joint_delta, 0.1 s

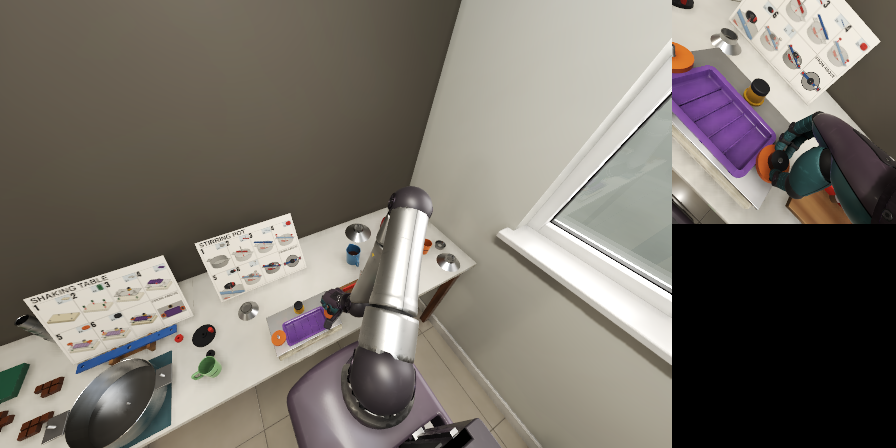R joints 44 70 16 130 157 43 145, 372 -45 112, 1 2 -100, 97 25 1, 22, tips 15 27 124, 24 66 125, 6 64 125, -10 43 56, -22 42 51. Torso joints 902. Base. Camera 15 115 990, 63 -32 -71, -46 -89 0

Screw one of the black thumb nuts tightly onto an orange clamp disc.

R602504564449283310459506t500496500i500504500m500504500r500500500l501500500 B500500500
